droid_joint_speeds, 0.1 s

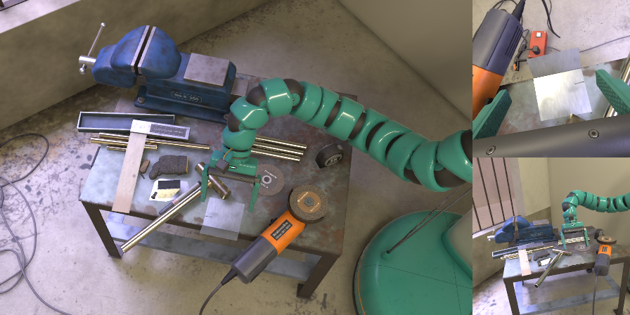R joints 32 11 28 20 88 -36 112, 521 -498 92, 42 39 -82, 68 -74 -1, 110. Torso joints 376. Camera 852 -100 1204, -33 -38 -87, -81 58 5

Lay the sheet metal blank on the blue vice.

[-0.22, -0.03, -0.07, -0.04, -0.22, 0.08, -0.04, 0.00, 0.000]
